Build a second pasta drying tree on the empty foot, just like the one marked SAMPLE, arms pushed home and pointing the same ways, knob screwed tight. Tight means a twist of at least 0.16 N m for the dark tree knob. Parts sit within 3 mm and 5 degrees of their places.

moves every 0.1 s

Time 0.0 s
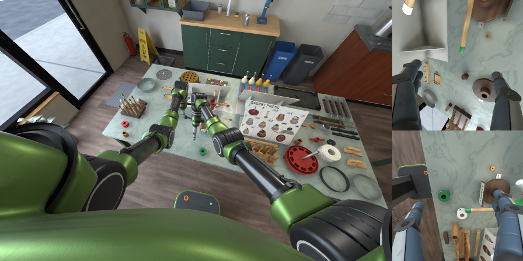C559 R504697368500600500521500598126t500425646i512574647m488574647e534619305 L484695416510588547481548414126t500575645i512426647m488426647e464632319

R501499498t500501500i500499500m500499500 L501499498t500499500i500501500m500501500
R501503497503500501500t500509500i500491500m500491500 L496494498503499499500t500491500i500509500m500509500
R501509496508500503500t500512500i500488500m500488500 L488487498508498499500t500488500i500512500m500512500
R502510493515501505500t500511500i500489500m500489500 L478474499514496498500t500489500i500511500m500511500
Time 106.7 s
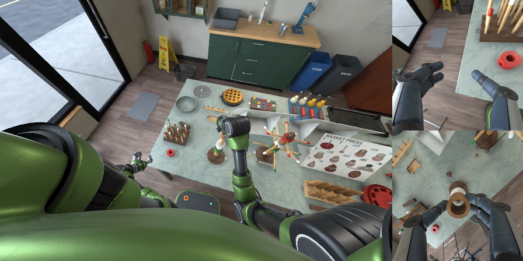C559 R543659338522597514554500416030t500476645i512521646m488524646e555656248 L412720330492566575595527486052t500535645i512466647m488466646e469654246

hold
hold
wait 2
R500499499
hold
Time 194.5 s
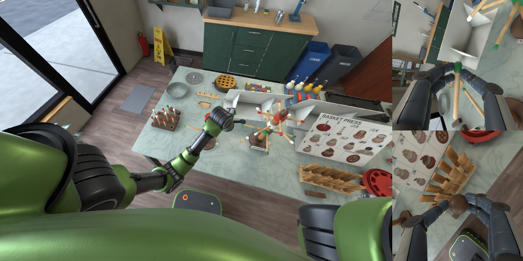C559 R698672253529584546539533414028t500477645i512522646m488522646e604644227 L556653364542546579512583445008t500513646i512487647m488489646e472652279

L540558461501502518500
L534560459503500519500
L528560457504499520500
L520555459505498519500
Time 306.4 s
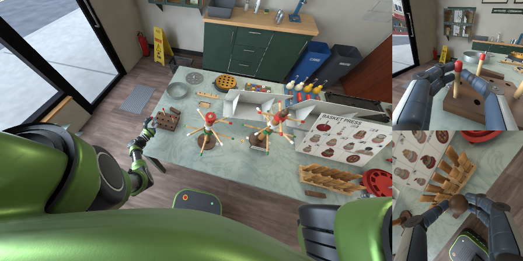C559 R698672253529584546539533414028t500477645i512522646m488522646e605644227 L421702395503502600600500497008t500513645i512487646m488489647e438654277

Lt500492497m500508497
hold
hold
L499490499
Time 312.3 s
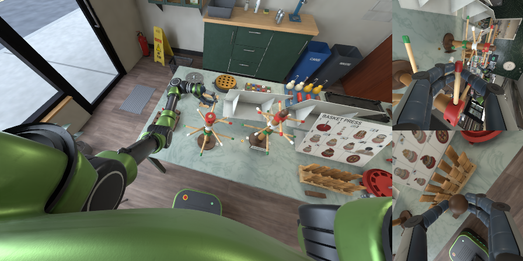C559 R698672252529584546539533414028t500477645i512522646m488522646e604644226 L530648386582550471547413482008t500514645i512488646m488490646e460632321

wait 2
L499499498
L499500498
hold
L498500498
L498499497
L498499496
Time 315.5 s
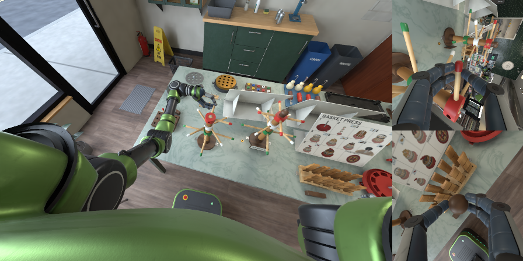C559 R698672252529584546539533414028t500477645i512522646m488522646e604644226 L529650381581550468548413486010t500515646i512487646m488489647e460636316

L498500499t500503500i500497500m500497500
L493496500t500504500i500496500m500496500
L488492502t500508500i500492500m500490500
L482488504t500508500i500492500m500490500
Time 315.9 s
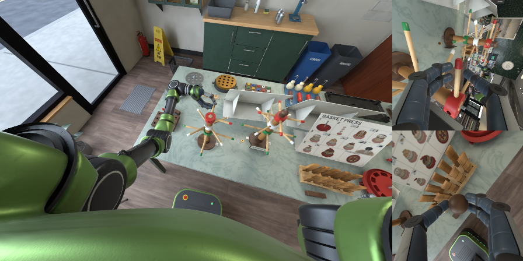C559 R698672252529584546539533414028t500477645i512522646m488522646e604644226 L527648382581550468548413486022t500521646i512481646m488482647e459636316

L477487505
L469491508500498503500
L462497511499495507500
L450507517499491513500
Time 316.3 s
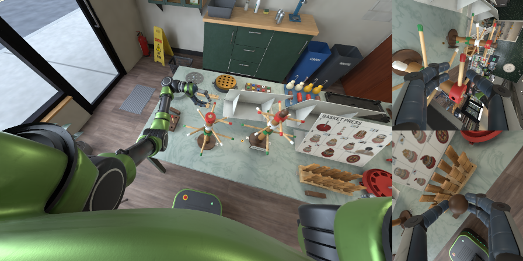C559 R698672252529584546539533414028t500477645i512522646m488522646e604644226 L517646385579553471552416488031t500525646i512477646m488477647e455636318

L441516521498488519500
L434524524498485523500
L431528526498483526500
L431531526499482527500
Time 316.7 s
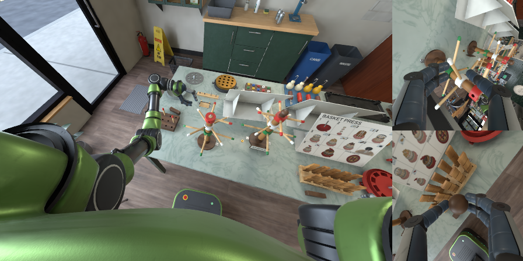C559 R698672252529584546539533414028t500477645i512522646m488522646e605644226 L495655394567572482573432500031t500525646i512477646m488477647e448635318

L431532526499482527500
L432534526499481528500
L431534525498481528500
L432535525499481528500
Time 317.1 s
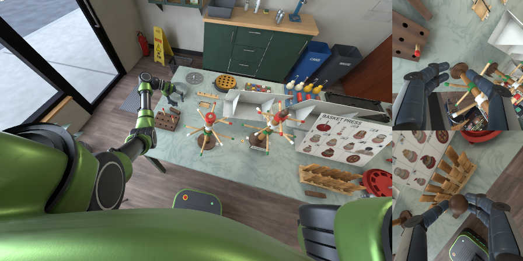C559 R698672252529584546539533414028t500477645i512522646m488522646e605644226 L472667404544590493589458519031t500525646i512477646m488477647e443634319

L432536524499481528500
L433538524500481528500
L436539523500481527500
L445540519500484524500
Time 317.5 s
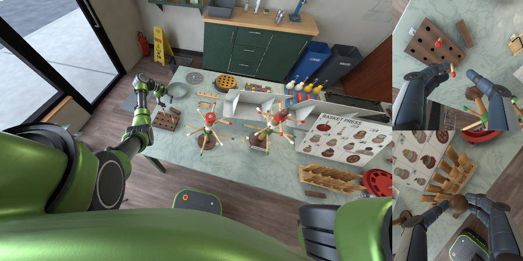C559 R698672252529584546539533414028t500477645i512522646m488522646e605644226 L449680413515599499591487539031t500525646i512477646m488477647e439632321

L457540515500487520500
L473538509501492513500
L487535504
L496529500
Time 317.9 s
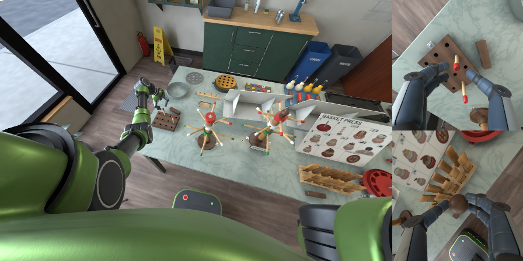C559 R698672252529584546539533414028t500477645i512522646m488522646e605644226 L440693416501600500588500548031t500525646i512477646m488477647e438630323

L500523499
L500514499
hold
hold
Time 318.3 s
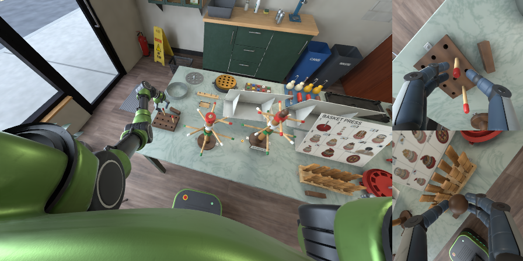C559 R698672252529584546539533414028t500477645i512522646m488522646e605644226 L440697416500600500588500548031t500525646i512477646m488477647e438630323

L500500499500500500500
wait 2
L499499499t500495500i500504500m500505500
hold
Lt500495500i500504500m500505500
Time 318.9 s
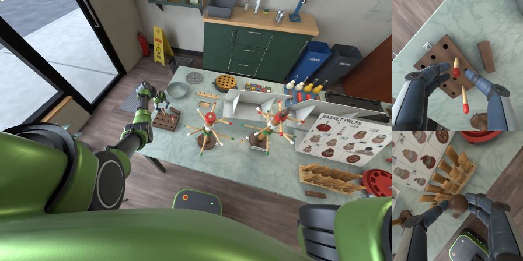C559 R698672252529584546539533414028t500477645i512522646m488522646e605644226 L440697416500600500588500548025t500521646i512479646m488480647e439630323

Lt500495500i500504500m500505500
Lt500495500i500504500m500505500
Lt500495500i500504501m500505500
Lt500495500i500504501m500505500
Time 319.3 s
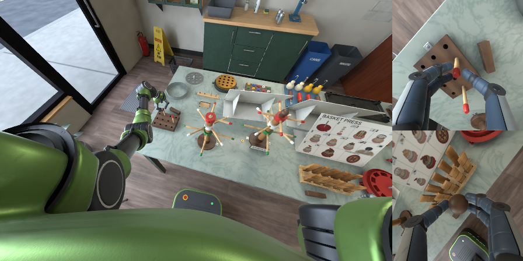C559 R698672252529584546539533414028t500477645i512522646m488522646e605644226 L440697416500600500588500548015t500516646i512484646m488485647e439630323

Lt500495500i500505500m500505500
Lt500495500i500506500m500506500
Lt500495500i500506500m500506500
Lt500499499i500501499m500501499
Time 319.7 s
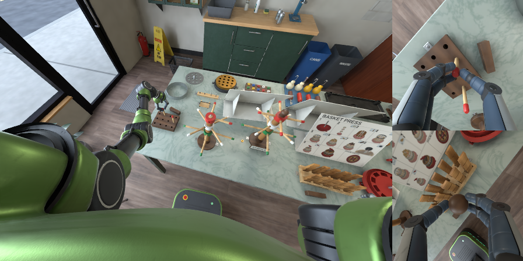C559 R698672252529584546539533414028t500477645i512522646m488522646e605644226 L440697416500600500588500548005t500511646i512488648m488490647e438630323

Lt500496498i500503498m500503498
Lt500492496i500505497m500505497
Li500506498
L499494499i500506498
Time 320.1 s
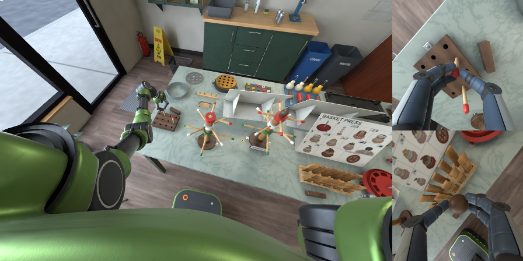C559 R698672252529584546539533414028t500477645i512522646m488522646e605644226 L440697416500600500588500548004t500510645i512488646m488491646e439630323

L499485499m500505498
L499473500
L499463500
L502457496501505506500
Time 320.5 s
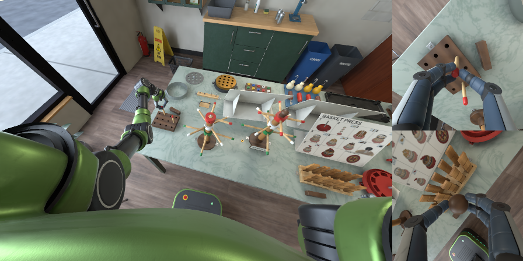C559 R698672252529584546539533414028t500477645i512522646m488522646e605644226 L440690416500600500588500548003t500510645i512488647m488491646e439631322

L509455490504514518500
L515458482507522529500
L519461477508527536500
L521463473508528539500
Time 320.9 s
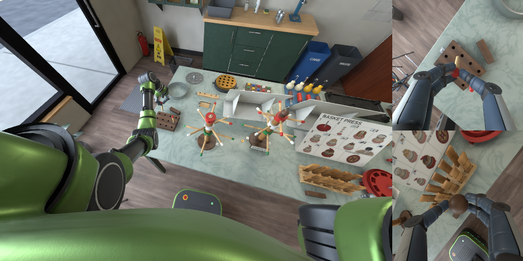C559 R698672252529584546539533414028t500477645i512522646m488522646e605644226 L443676412475596510593521530003t500510645i512488647m488491646e446636317

L522464471508528541500
L522465469508528542500
L522466467507528542500
L523467466505528542500
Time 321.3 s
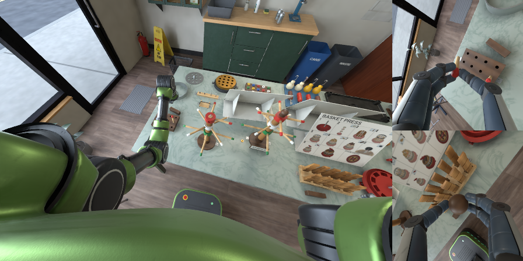C559 R698672252529584546539533414028t500477645i512522646m488522646e604644226 L450664403441574533579561505003t500510645i512488647m488491646e456645304

L524467465504528542500
L525468464502527543500
L526469464501527543500
L526470463499526544500
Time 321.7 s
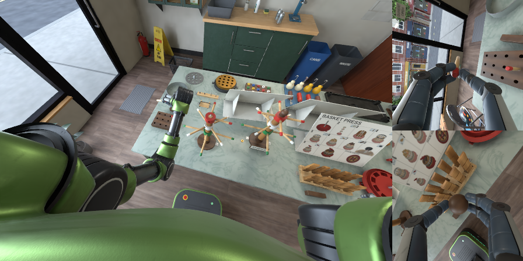C559 R698672252529584546539533414028t500477645i512522646m488522646e604644226 L458652392428538558540591489003t500510645i512488647m488491646e461651289

L526472462498525544500
L526474461497523545500
L526477461497521545500
L526480460496520546500
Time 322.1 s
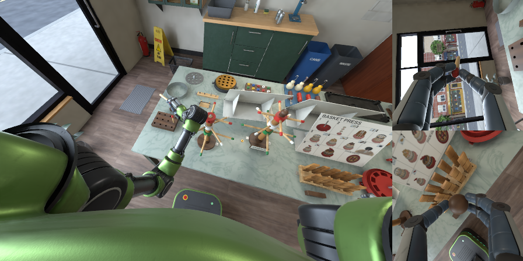C559 R698672253529584546539533414028t500477645i512522646m488522646e604644227 L467642379436504577486597483003t500510645i512488647m488491646e460655274

L526484459496519546500
L526487458496518547500
L526491457496516548500
L527494455496515548500
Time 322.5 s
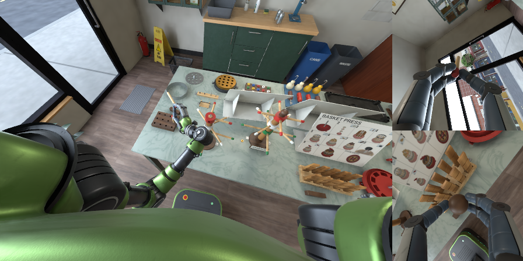C559 R698672253529584546539533414028t500477645i512522646m488522646e604644227 L477637366459479589435575487003t500510645i512488647m488491646e451657260

L527497454496514548500
L527500452496512549500
L525502450496511549500
L525505448497509550500
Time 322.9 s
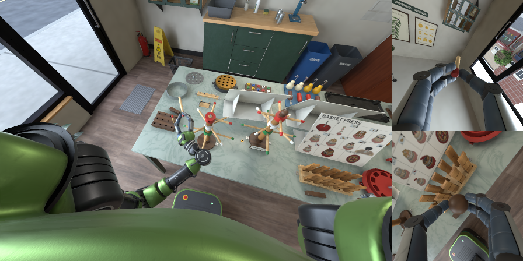C559 R698672253529584546539533414028t500477645i512522646m488522646e604644227 L487636350489469594404527497003t500510645i512488647m488491646e438656251

L524507447497508549500
L525510449497508550500
L525512452496507549500
L526516457494506549500
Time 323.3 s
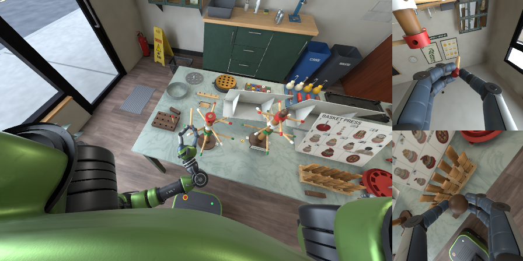C559 R698672253529584546539533414028t500477645i512522646m488522646e605644227 L496639333515474595405470507003t500510645i512488647m488491646e423653250

L527518461493505548500
L527519467493504546500
L526519474493504543500t500494498i500507497
L523516485494503535500
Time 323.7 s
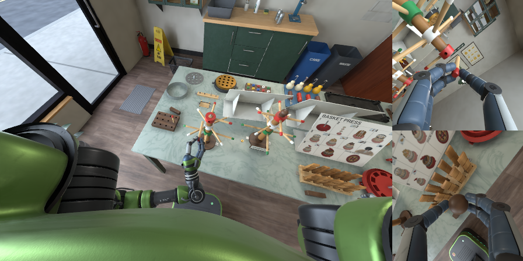C559 R698672253529584546539533414028t500477645i512522646m488522646e605644227 L506645321528494596434426515003t500510645i512488647m488491646e416651255

L519511498496502525500
L513506508498501514500
L508503513
L503501511
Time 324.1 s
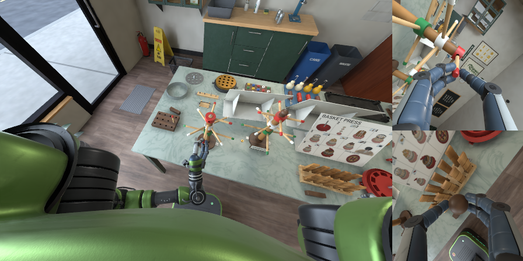C559 R698672253529584546539533414028t500477645i512522646m488522646e605644227 L511648322530504595453414518003t500510645i512489646m488491646e418651255

L501500507
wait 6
L499500500
hold
hold
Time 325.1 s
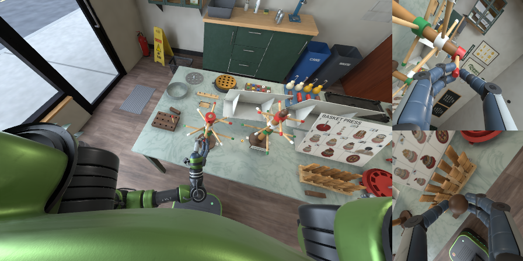C559 R698672253529584546539533414028t500477645i512522646m488522646e605644227 L512648323530504595453414518003t500510645i512489646m488491646e419652254

L497500501500502500500
L496500502501503500500
L496500505501503500500
L499499507
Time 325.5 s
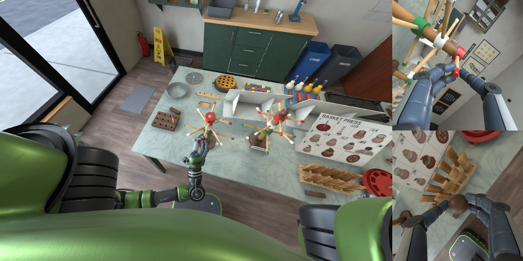C559 R698672253529584546539533414028t500477645i512522646m488522646e605644227 L511648324533503595454413519003t500510645i512489646m488491646e417651253

hold
L500499503
hold
hold
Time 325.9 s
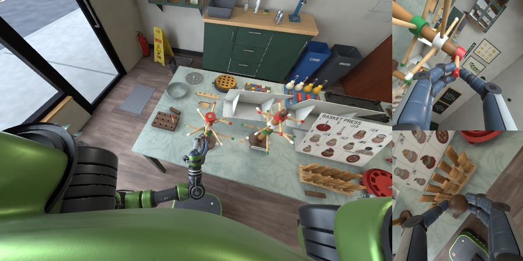C559 R698672253529584546539533414028t500477645i512522646m488522646e605644227 L512648326533503594454413519003t500510645i512489646m488491646e418651252

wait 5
L499499500
hold
hold
L499500501
hold
L499500502
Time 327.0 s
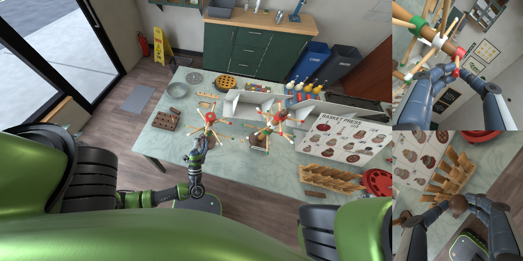C559 R698672253529584546539533414028t500477645i512522646m488522646e605644227 L512648326533503594454413519003t500510645i512489646m488491646e418651252

L500500503
L500500504
L500500505
L500499505
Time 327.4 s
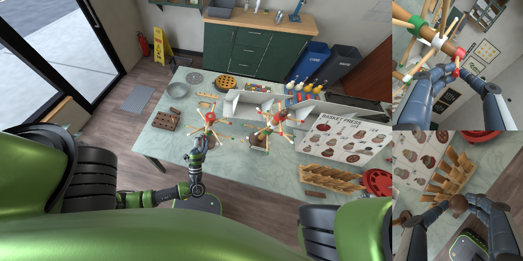C559 R698672253529584546539533414028t500477645i512522646m488522646e605644227 L512648328533503594454413519003t500510645i512489646m488491646e419651251

L501499506
L501500506
L501500506
L501500506
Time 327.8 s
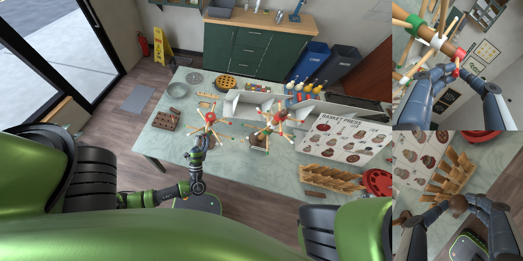C559 R698672253529584546539533414028t500477645i512522646m488522646e605644227 L513648330533503594454413519003t500510645i512489646m488491646e420652251

L500500504501500499500
L500502502503500499500
L499503500504500499500
hold
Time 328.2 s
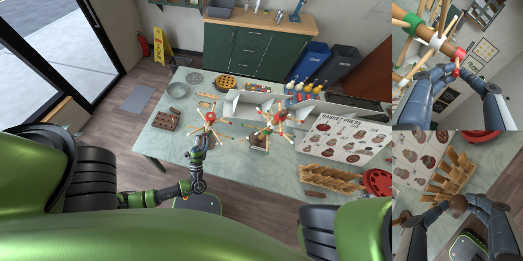C559 R698672253529584546539533414028t500477645i512522646m488522646e605644227 L513649331533500594453413516003t500510645i512489646m488491646e421652250

L499501500
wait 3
Lt500495498i500505498m500503499
Lt500498500i500502500m500501500
Lt500501500i500499500m500499500
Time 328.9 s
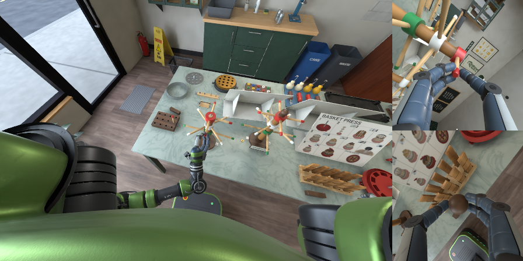C559 R698672253529584546539533414028t500477645i512522646m488522646e605644227 L513649331533499594453413516004t500511645i512488647m488491647e422652250

Lt500502500i500498500m500498500
Lt500503500i500497500m500496500
Lt500504500i500496500m500495500
Lt500513500i500487500m500486500
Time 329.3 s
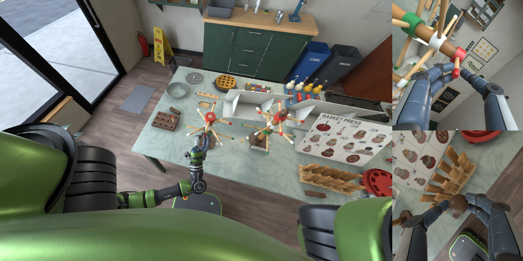C559 R698672253529584546539533414028t500477645i512522646m488522646e605644227 L513649331533499594453413516012t500515646i512484647m488486646e422652250

Lt500512500
Lt500509500i500492500
Lt500504500
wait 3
L499501500
